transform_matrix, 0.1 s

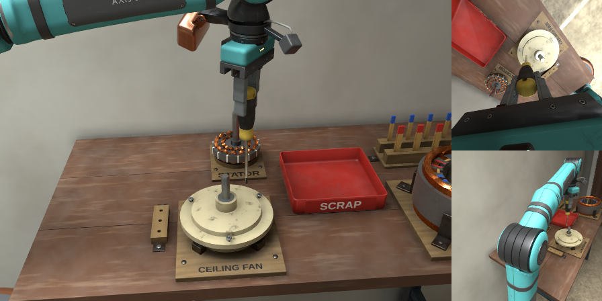R 647 320 267, -4 -2 -100, -22 -97 3, 32. Camera 841 -394 639, -26 80 -53, 95 30 -3
matrix: 0.974 -0.221 -0.043 0.647 -0.222 -0.975 -0.021 0.320 -0.037 0.030 -0.999 0.267; gripper: 0.032

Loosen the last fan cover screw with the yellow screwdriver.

matrix: 0.928 -0.371 -0.002 0.584 -0.370 -0.924 -0.101 0.299 0.036 0.095 -0.995 0.279; gripper: 0.029
